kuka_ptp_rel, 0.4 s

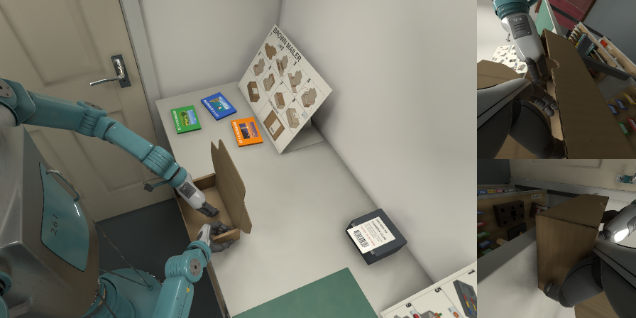R joints 36 36 -69 101 10 -31 -33, 490 -80 889, 81 -6 -58, -2 99 -13, 7, tips 16 37 123, 21 60 125, 4 58 124. L joints 34 30 -61 101 26 -46 -16, 460 59 877, 42 9 -90, -32 94 -6, 54, tips 10 -16 124, 19 -86 125, 4 -83 125. Torso joints 401. Base. Camera 355 -442 1781, 24 56 -79, 93 -37 2

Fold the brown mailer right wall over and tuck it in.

R: PTP_REL {A1 -3.12, A2 -0.72, A3 1.80, A4 -1.45, A5 -5.90, A6 3.05, A7 0.69}
R: GRIP(0.0)
R: SET_thumb({thumb_x -0.4, thumb_y 4.7, thumb_z -0.5})
R: SET_index({index_x 0.1, index_y -2.7, index_z -0.3})
R: SET_middle({middle_x -0.1, middle_y 1.1, middle_z 0.8})
L: PTP_REL {A1 0.09, A2 -0.04, A3 0.00, A4 -0.02, A5 0.07, A6 -0.08, A7 -0.02}
L: GRIP(56.3)
